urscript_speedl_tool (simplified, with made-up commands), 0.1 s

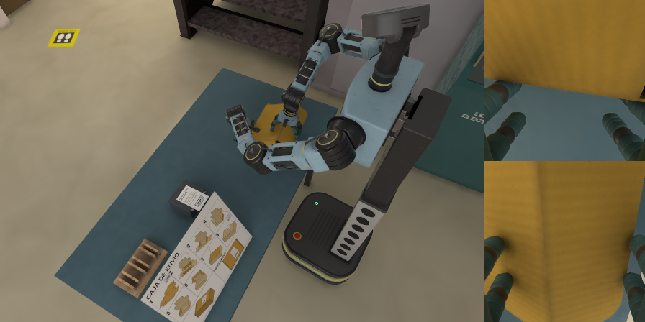R 147 1192 920, -8 100 5, 90 9 -43, 102, tips 18 -57 133, 19 61 132, -19 61 132, -19 -55 133. L -31 1276 974, 14 95 28, -42 32 -85, 70, tips 19 43 131, 19 -43 132, -19 -43 131, -19 42 131. Base. Camera 2121, -3 84 54, 100 4 0

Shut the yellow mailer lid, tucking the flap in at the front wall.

right: speedl(in_tool([-0.001, -0.019, 0.012, 0.37, -0.02, 0.01]), a=5)
right: rq_move(57)
right: set_thumb([0.000, 0.000, 0.000])
right: set_index([0.000, 0.000, 0.000])
right: set_middle([0.000, 0.000, 0.000])
right: set_ring([0.000, 0.000, 0.000])
left: speedl(in_tool([0.000, 0.000, 0.000, 0.00, 0.00, 0.00]), a=5)
left: rq_move(94)
left: set_thumb([0.000, 0.000, 0.000])
left: set_index([0.000, 0.000, 0.000])
left: set_middle([0.000, 0.000, 0.000])
left: set_ring([0.000, 0.000, 0.000])
set_base([0.000, 0.000, 0.00])
